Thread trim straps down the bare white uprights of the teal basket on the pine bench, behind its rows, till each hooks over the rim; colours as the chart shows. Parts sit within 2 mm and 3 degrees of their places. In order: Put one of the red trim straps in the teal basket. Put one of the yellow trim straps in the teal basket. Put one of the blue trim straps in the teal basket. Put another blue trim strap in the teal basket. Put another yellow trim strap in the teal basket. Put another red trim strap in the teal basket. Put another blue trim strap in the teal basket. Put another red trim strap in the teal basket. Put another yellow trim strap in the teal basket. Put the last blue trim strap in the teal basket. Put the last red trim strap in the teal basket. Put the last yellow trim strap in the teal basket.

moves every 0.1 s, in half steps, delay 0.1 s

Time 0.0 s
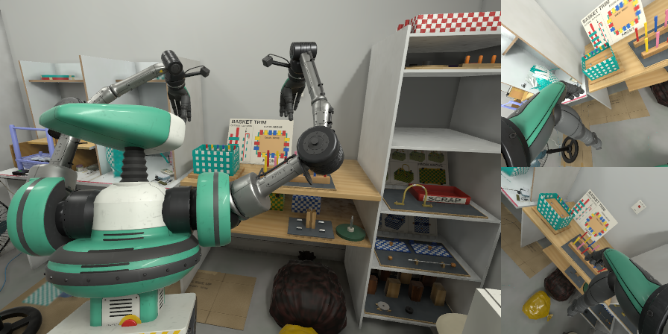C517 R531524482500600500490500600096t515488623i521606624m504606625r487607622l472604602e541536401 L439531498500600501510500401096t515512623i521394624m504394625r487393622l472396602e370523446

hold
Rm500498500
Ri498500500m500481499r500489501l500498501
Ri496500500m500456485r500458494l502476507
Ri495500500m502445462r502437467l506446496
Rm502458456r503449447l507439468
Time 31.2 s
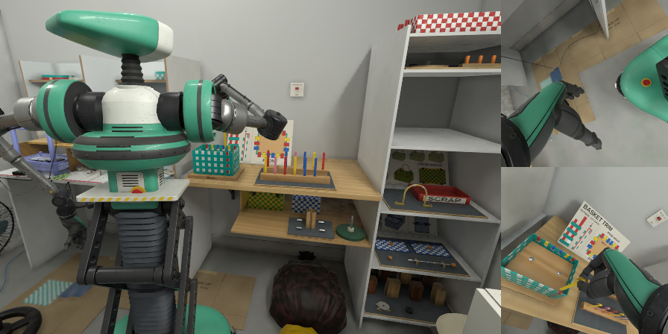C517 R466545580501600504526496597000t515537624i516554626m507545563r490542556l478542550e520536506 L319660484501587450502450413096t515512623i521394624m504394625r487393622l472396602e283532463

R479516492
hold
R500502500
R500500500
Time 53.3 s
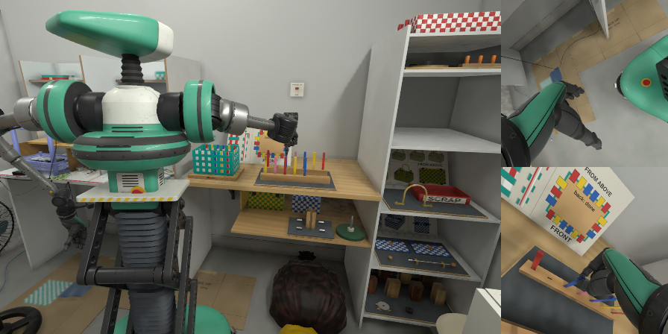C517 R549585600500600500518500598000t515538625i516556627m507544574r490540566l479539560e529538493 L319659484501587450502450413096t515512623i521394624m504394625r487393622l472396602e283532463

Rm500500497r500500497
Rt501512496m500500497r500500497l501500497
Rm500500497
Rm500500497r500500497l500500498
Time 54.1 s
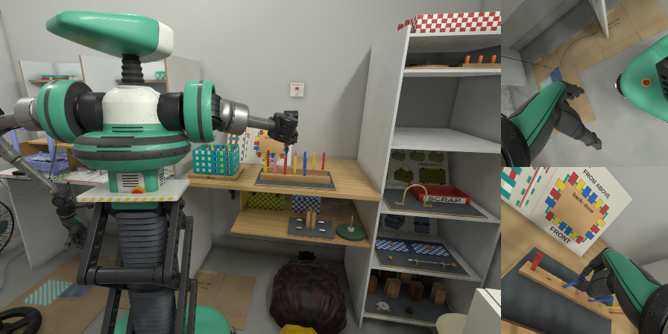C517 R549582600500600500518500598000t515539624i516556626m507544567r491540559l479539554e529537493 L320659484501587450502450413096t515512623i521394624m504394625r487393622l472396602e283532463

R498396499t502512496m500500497
R497390498500502500500r500501499l500501499
R489390498
R466400494500502500500m500501499r500501499l500501499
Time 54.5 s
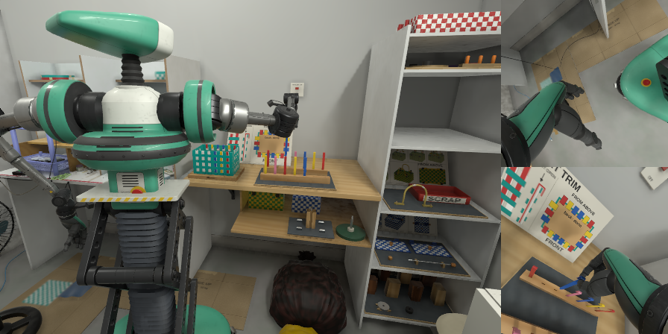C517 R549560599500600500518500598000t515539624i516556626m507544564r490541557l479540552e529532494 L319659484501587450502450413096t515512623i521394624m504394625r487393622l472396602e283532463

R441414490
R416444484501502498500e509486485
R399470481503502499500r500502499l500501499
R391490479502502501500
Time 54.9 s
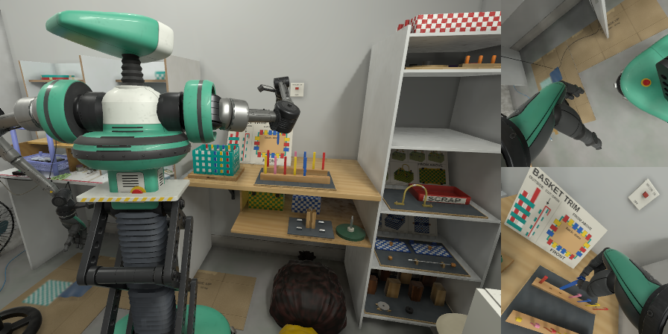C517 R534544597501600502520498598000t515539624i516556626m507545563r490542556l478541551e530527494 L319660484501587450502450413096t515512623i521394624m504394625r487393622l472396602e283532463

R389498479499502502500
R388500481499502502500
R388502481499502502500
R388502481
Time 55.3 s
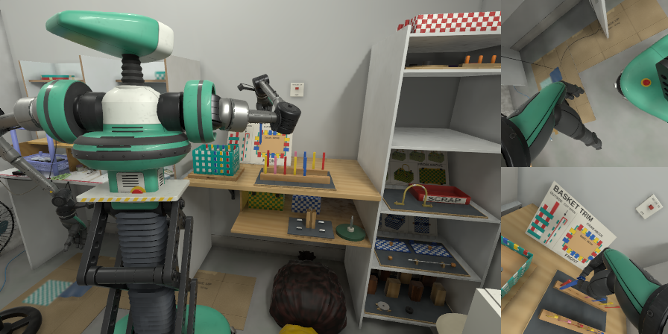C517 R514543593501600502522498598000t515539624i516556626m507545563r490543556l478542550e531528493 L320659484501587450502450413096t515512623i521394624m504394625r487393622l472396602e283532463

R390500481502502501500
R390498481502502501500e478508533
R390500481500502500500e473506540
R388500481500502500500e468504546
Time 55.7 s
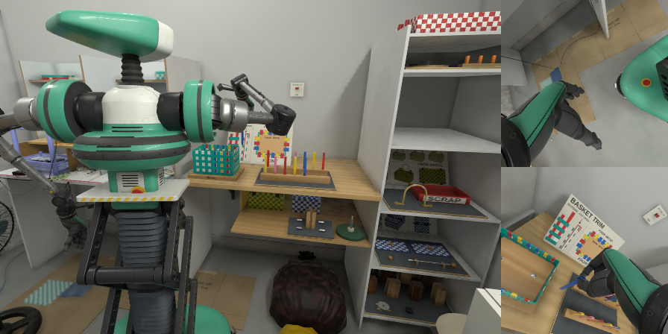C517 R487543588501600503524497597000t515539624i516556626m507545563r490543556l478542550e527530498 L320659484501587450502450413096t515512623i521394624m504394625r487393622l472396602e283532463

R388500481e459510552
R389498482500502500500
R392502482500502500500
R401504482502502501500
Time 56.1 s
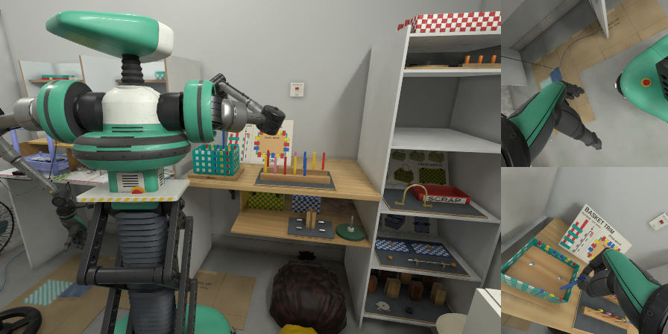C517 R463544584501600504525496597000t515539624i516556626m507545563r490543556l478542550e519532509 L319660484501587450502450413096t515512623i521394624m504394625r487393622l472396602e283532463

R414510483
R442516488
R466518494
R486512496
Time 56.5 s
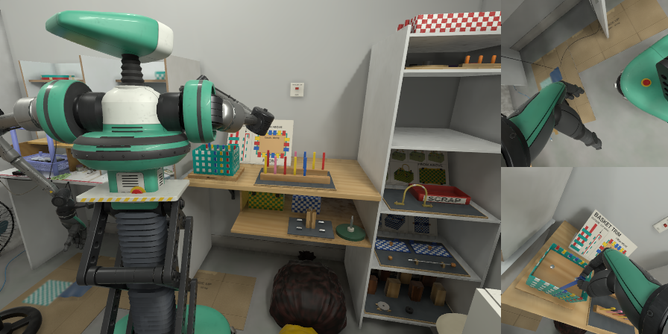C517 R447546582501600505526495596000t515539624i516556626m507545563r490543556l478542550e509534518 L319660484501587450502450413096t515512623i521394624m504394625r487393622l472396602e283532463

hold
hold
R500500500
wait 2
R500508500501502498500
R500516500
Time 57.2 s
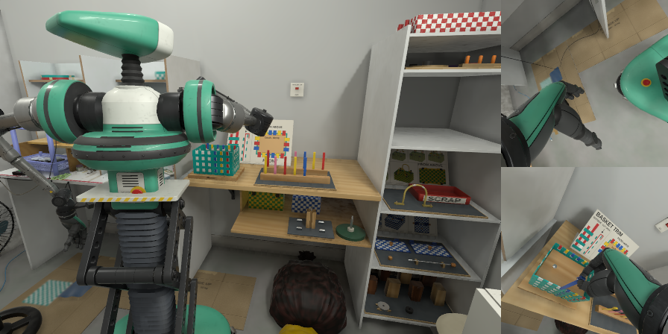C517 R446547581501600504526496597000t515539624i516556626m507545563r490543556l478542550e508535518 L319660484501587450502450413096t515512623i521394624m504394625r487393622l472396602e283532463

R500520500501500498500
R501518503
R501514505
R503510511
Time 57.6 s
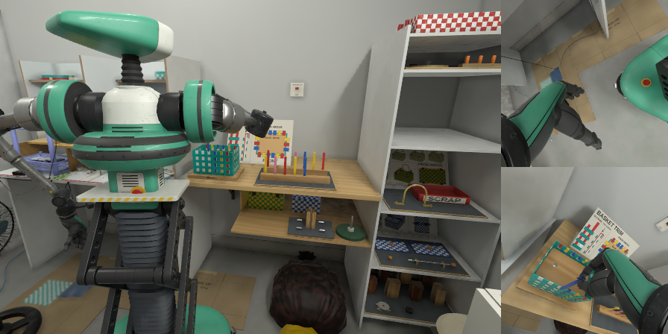C517 R446551582502600505526494596000t515539624i516556626m507545563r490543556l478542550e508537517 L319660484501587450502450413096t515512623i521394624m504394625r487393622l472396602e283532463

R503510511
R500512507
R501518503e505500496
R500524500t503512496
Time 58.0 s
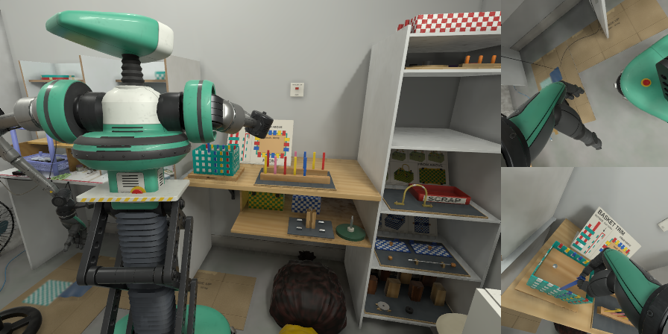C517 R446554584502600505526495596000t515539624i516556626m507545563r490543556l478542550e508538517 L319659484501587450502450413096t515512623i521394624m504394625r487393622l472396602e283532463

R499534497
R499548495
R499558495
R499564497
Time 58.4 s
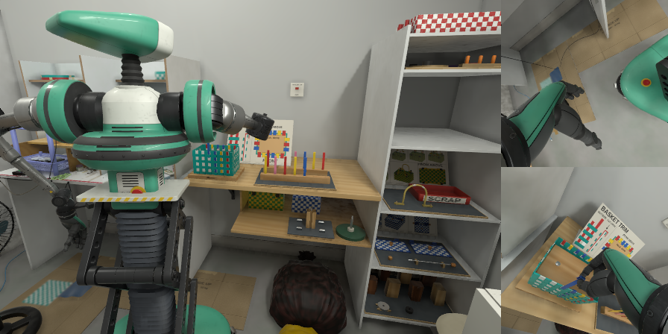C517 R446561583502600505526495596000t516539624i516556626m507545563r490543556l478542550e509540515 L319660484501587450502450413096t515512623i521394624m504394625r487393622l472396602e283532463

R500562500
R501556503
R501548503
R499540502
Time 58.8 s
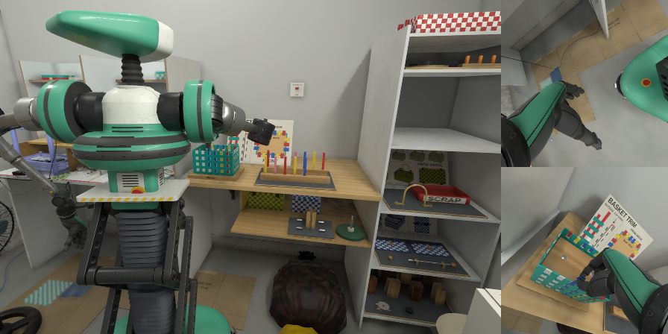C517 R446574583502600505526495596000t516539624i516556626m507545563r490543556l478542550e510545513 L320659484501587450502450413096t515512623i521394624m504394625r487393622l472396602e283532463

R501530503
R501522503
R502514504e504498498
R501510505
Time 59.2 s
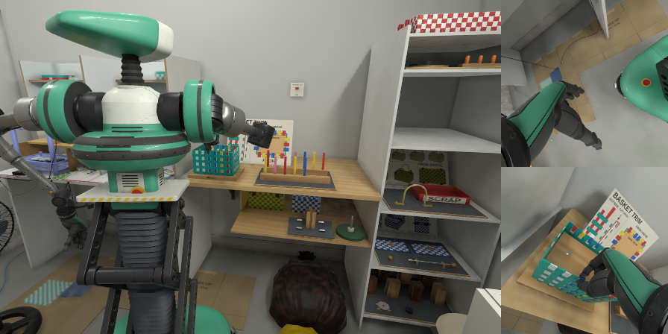C517 R446581583502600505526494596000t515538624i516555626m507545563r490543556l478542550e510548511 L319659484501587450502450413096t515512623i521394624m504394625r487393622l472396602e283532463

hold
hold
hold
Rt502510497i501493497
Rt500503499i500498499
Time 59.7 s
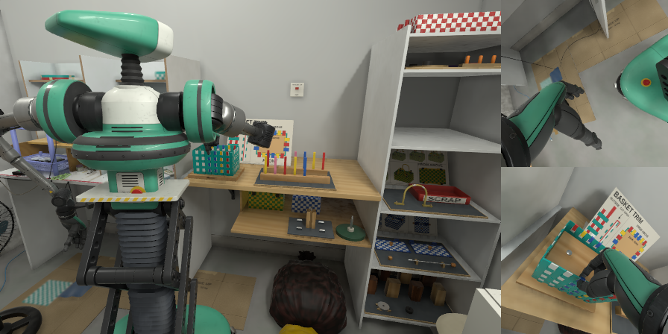C517 R446582584502600505526494596000t515537625i516554625m507545563r490543556l478542550e510547511 L319659484501587450502450413096t515512623i521394624m504394625r487393622l472396602e283532463

Rt500499500i500501500
Rt500499500i500501500
Rt500499500i500502500
Rt501499499i500503500
Rt501496499i499507500m500500502r500499501l500499501
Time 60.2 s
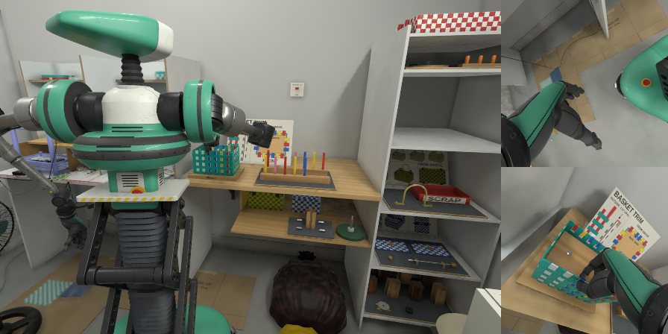C517 R446583584502600505526494596001t515534625i516555625m507545563r490543556l478542550e510547511 L319660484501587450502450413096t515512623i521394624m504394625r487393622l472396602e283532463

Rm500501504r500499502l501497503
Rt500497500m500500505r500498506l500499504
Rt499500500m500498507r500499504l501499506
Rr500498506l501499505
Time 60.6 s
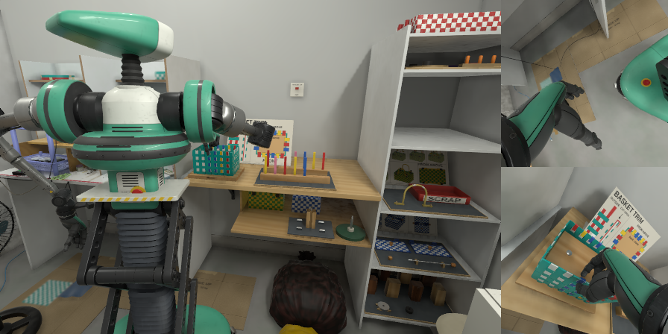C517 R446583584502600505526494596008t516530624i516562625m507546567r490542558l478540553e510547511 L320659484501587450502450413096t515512623i521394624m504394625r487393622l472396602e283532463

Rt500501500r500499505l500500503
Rm499500502l500500502
Rm499500502l500500502
R500494500m500500502r500500501
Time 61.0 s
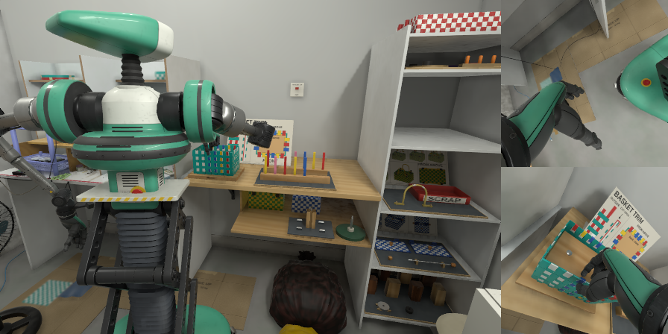C517 R446583584502600505526494596007t515531624i516562625m507543572r490540565l478540558e510547511 L319659484501587450502450413096t515512623i521394624m504394625r487393622l472396602e283532463

R503476499
R508456498
R538450495
R569454490500498500500
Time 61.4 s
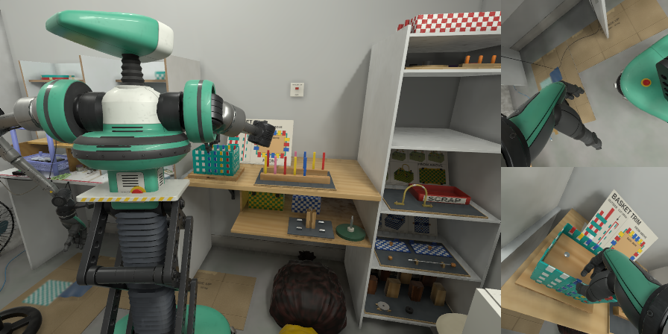C517 R446578584502600505526494596007t515531624i516562625m507543574r490540566l478539560e511546512 L319660484501587450502450413096t515512623i521394624m504394625r487393622l472396602e283532463

R592472488499496502500
R604490486497498501500e568466434
R608498483497498501500
R608498483
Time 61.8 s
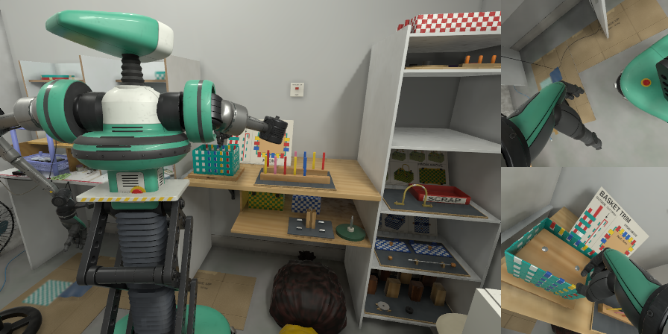C517 R462572582501600505525495597007t515531624i516562625m507543574r490540566l478539560e523540501 L319660484501587450502450413096t515512623i521394624m504394625r487393622l472396602e283532463

R607500485498498499500
R607500485497496501500
R607500485
R607498485
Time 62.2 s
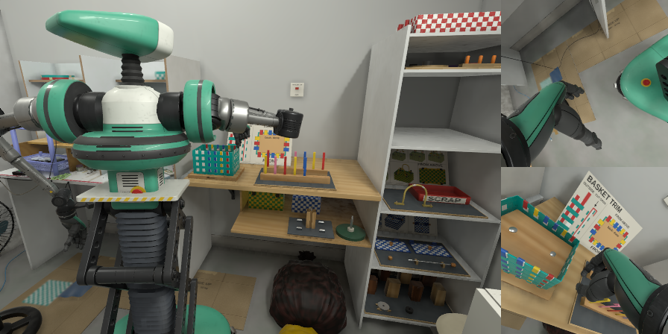C517 R488572578501600503523497597007t515531624i516562625m507543574r490540566l478539560e534531484 L319660484501587450502450413096t515512623i521394624m504394625r487393622l472396602e283532463

R607498485498498499500
R608500483497496501500
R608500483
R607500485500498500500
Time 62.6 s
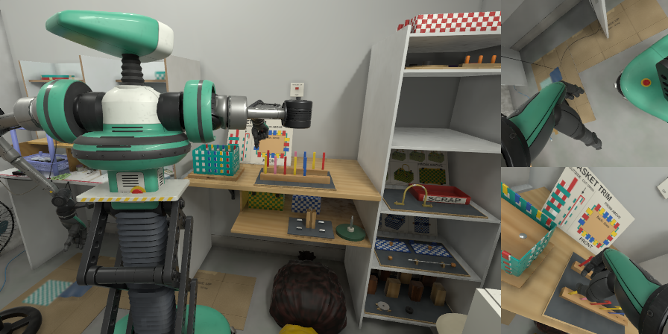C517 R511572575501600502521498598007t515531624i516562625m507543574r490540566l478539560e538521470 L319659484501587450502450413096t515512623i521394624m504394625r487393622l472396602e283532463

R609498486498498499500
R609500486497498501500
R607502485
R605504484500498500500
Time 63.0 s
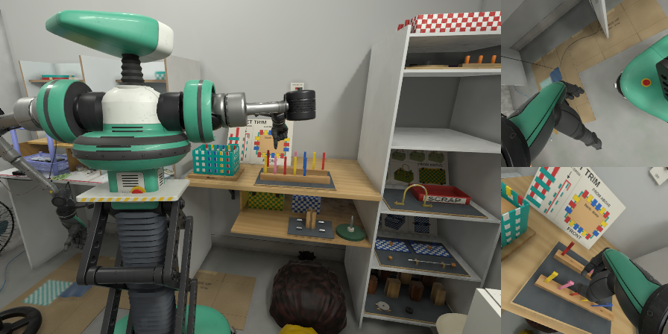C517 R534572571500600501519499598007t515531624i516562625m507543574r490540566l478539560e539514463 L319659484501587450502450413096t515512623i521394624m504394625r487393622l472396602e283532463

R590516487
R572526490498498499500
R542532493
R518528497
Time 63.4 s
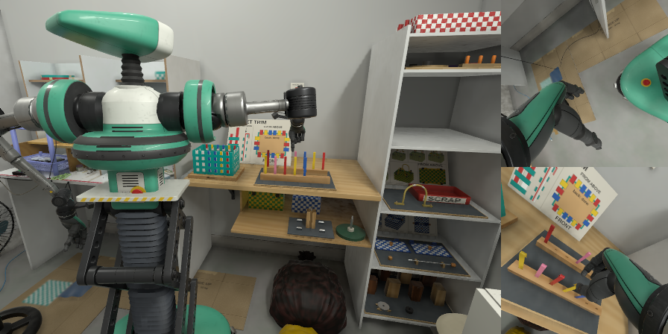C517 R554575568500600500518500598007t515531624i516562625m507543574r490540566l478539560e539514462 L320659484501587450502450413096t515512623i521394624m504394625r487393622l472396602e283532463

R505516499
hold
hold
hold
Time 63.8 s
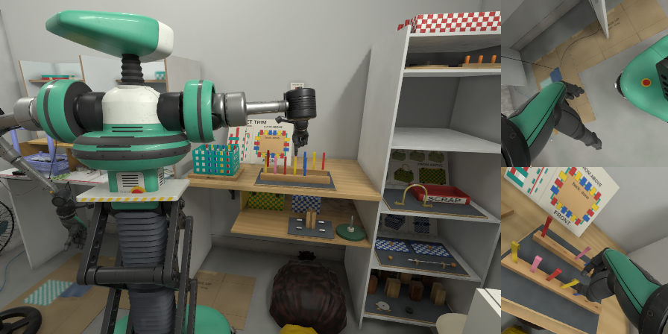C517 R556579568500600500518500598007t515531624i516562625m507543574r490540566l478539560e539514462 L319659484501587450502450413096t515512623i521394624m504394625r487393622l472396602e283532463

hold
R500508500
R500516500
R500526500
R500528500
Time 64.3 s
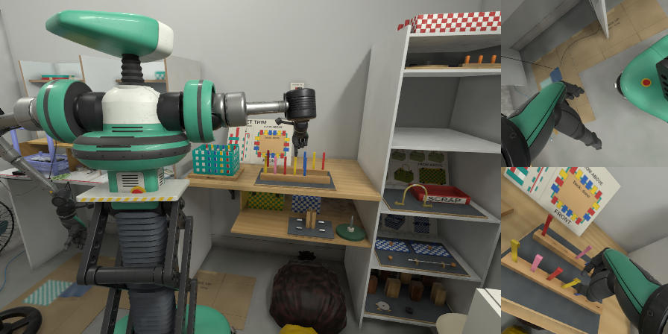C517 R556581568500600500518500598007t515531624i516562625m507543574r490540566l478539560e539515463 L319659484501587450502450413096t515512623i521394624m504394625r487393622l472396602e283532463

R500522500
R501514498
hold
hold
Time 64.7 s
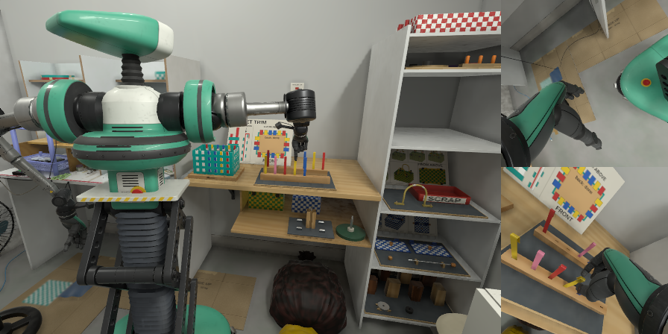C517 R557585568500600500518500598007t515531624i516562625m507543574r490540566l478539560e539516464 L320659484501587450502450413096t515512623i521394624m504394625r487393622l472396602e283532463

hold
R500500500t500505500i500496500
hold
Ri501496500
Rt500504500i501496500
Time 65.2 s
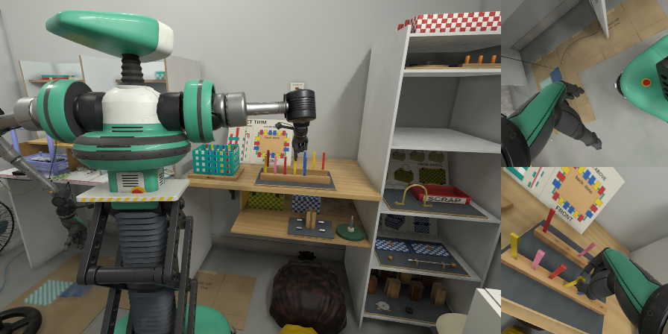C517 R557586568500600500518500598001t515535624i516559625m507543574r490540566l478539560e539516464 L320659484501587450502450413096t515512623i521394624m504394625r487393622l472396602e283532463

Rt500504500i501496500
Rt500504500i500496500
Rt500502499i500498499
Rt501506498i501494498m500500499r500500499l500500499
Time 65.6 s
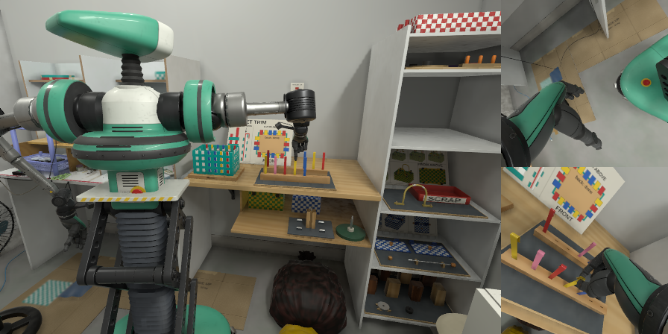C517 R557585568500600500518500598000t515537625i516557626m507543574r490540566l478539560e539516464 L319659484501587450502450413096t515512623i521394624m504394625r487393622l472396602e283532463

Rt501510496i502490496m500500497r500500497l501500497
Rt501511496i502490496
Rt501511496i501489496m500500497r500500497l501501497
Rm500500497r500500497l501500498
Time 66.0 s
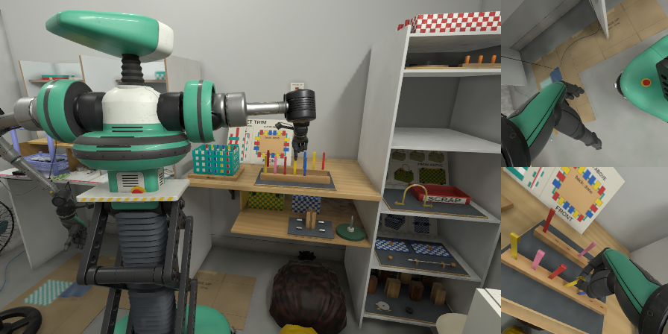C517 R557586568500600500518500598000t515538624i517556625m507543571r490540563l479539557e539516464 L320659484501587450502450413096t515512623i521394624m504394625r487393622l472396602e283532463

Rm500500497l500500498
Rm500500497r500500497l500500498
hold
R500486500m500500497r500501497l500501498
R500460500
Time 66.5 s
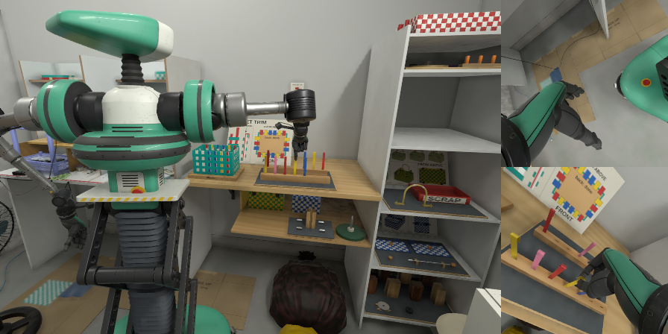C517 R557586568500600500518500598000t515538624i516556625m507544568r491540560l479540554e539516464 L320659484501587450502450413096t515512623i521394624m504394625r487393622l472396602e283532463

R500432500
R498410499m500501498r499501498l500501498
R498400499500502500500e500494488
R497394501
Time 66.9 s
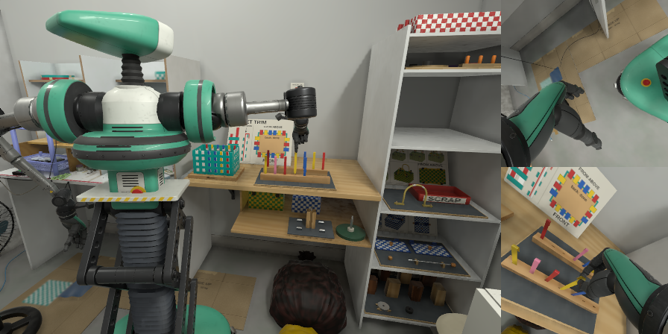C517 R556573568500600500518500598000t515538624i516556625m507544565r490541557l479541552e539513461 L320659484501587450502450413096t515512623i521394624m504394625r487393622l472396602e283532463

R485398502500502500500m500501498r500502499
R465406504500502500500
R439424508
R417446510502502501500
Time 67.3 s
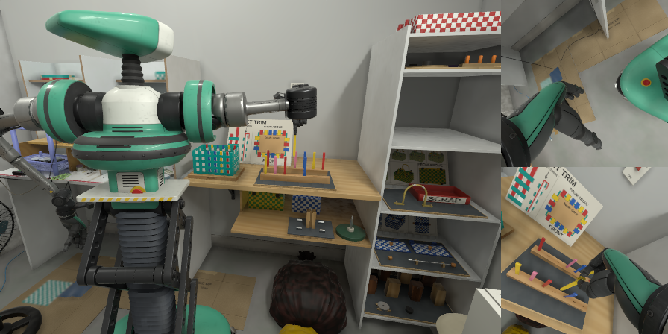C517 R553551568501600501519499598000t515538624i516556625m507545563r490543556l478541551e539512461 L320659484501587450502450413096t515512623i521394624m504394625r487393622l472396602e283532463

R401472513
R396490514500502500500
R396498514
R396500514
